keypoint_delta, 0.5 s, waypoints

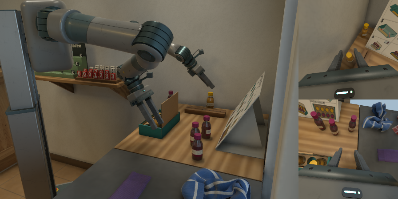R 18 442 985, 47 85 -25, -47 0 -88, 50. L 344 406 1433, 65 75 13, 20 0 -98, 46. Base. Camera 561, -1 32 95, 100 4 0

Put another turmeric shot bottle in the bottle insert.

R499500500 L502554499503497502501497501 B500500500
